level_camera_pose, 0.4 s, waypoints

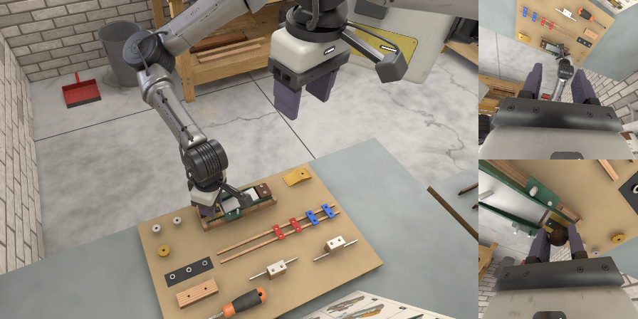R -69 726 466, 0 100 -1, -34 -1 -94, 33. L 90 306 375, 0 100 0, -79 0 -61, 52. Base. Camera 808, 0 76 65, 100 0 0
R483681366500600499466499406033 L522576344500600500421500439052 B500500500

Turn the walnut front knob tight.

R483681366500600500558500419033 L523576344
